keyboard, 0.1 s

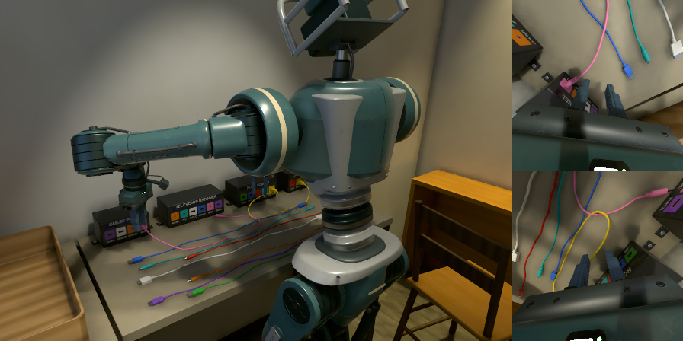R 17 524 1218, 0 100 0, -99 0 17, 30. L -349 526 961, 0 100 0, -22 0 -98, 30. Base. Camera 609, 0 34 94, 100 -1 0

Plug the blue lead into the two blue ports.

R> d15 w5 e4 L> d1 s6 q4
